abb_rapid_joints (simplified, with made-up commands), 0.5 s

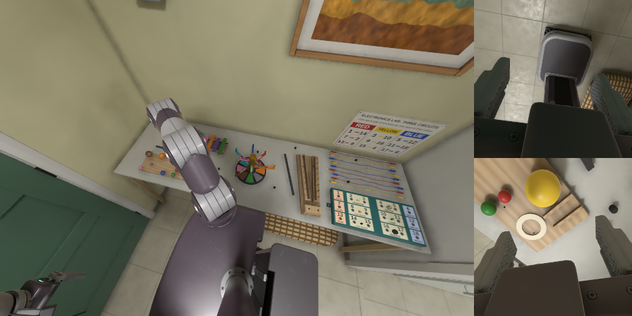R joints 41 49 34 67 0 30 -12, 399 -480 131, 0 0 -100, -49 -87 0, 93. L joints -5 22 13 110 0 34 5, 424 159 312, 0 0 -100, 0 -100 0, 94. Torso joints 841. Base. Head -75 58. Camera -38 -68 923, 14 -51 -85, -97 -26 0
T_ROB_R: MoveAbsJ [40.7,48.7,34.3,67.3,0.0,29.8,-11.7], v10, fine, tool0;
T_ROB_R: g_MoveTo 92.6;
T_ROB_L: MoveAbsJ [-4.5,22.3,13.4,109.9,0.0,34.4,4.6], v10, fine, tool0;
T_ROB_L: g_MoveTo 94.0;
Set_torso [841.1];
Set_base [0.0,0.0,0.0];
Set_head [-74.9,57.9];

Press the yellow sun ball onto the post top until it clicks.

T_ROB_R: MoveAbsJ [40.0,50.1,33.7,66.0,0.3,30.0,-11.9], v20, fine, tool0;
T_ROB_L: MoveAbsJ [-4.5,22.3,13.3,109.9,0.0,34.4,4.6], v10, fine, tool0;
